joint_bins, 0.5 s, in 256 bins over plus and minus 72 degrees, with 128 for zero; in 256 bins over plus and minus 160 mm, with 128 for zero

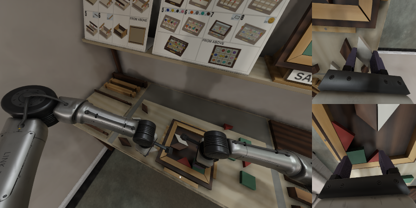R joints 70 50 -82 133 75 -93 11, 369 -185 82, 0 0 -100, 94 -34 0, 72. L joints 99 25 -113 122 87 -70 -22, 387 61 86, 0 0 -100, -88 47 0, 37. Torso joints 354. Base. Head 5 51. Camera 236 7 618, 63 6 -78, 9 -100 0

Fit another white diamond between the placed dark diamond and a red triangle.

126 158 133 116 133 137 87 195 124 96 136 103 135 125 192 76 127 128 128 128 128 128
